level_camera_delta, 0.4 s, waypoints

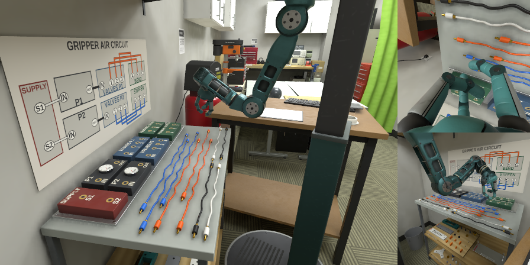R 37 344 1204, -7 94 34, -54 25 -80, 30, tips 0 29 107, 18 10 152, -18 10 152. Base. Camera 1350, 0 36 93, 100 0 0

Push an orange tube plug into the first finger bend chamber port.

R500543502502497497499t500500500i500500500m500500500 B500500500
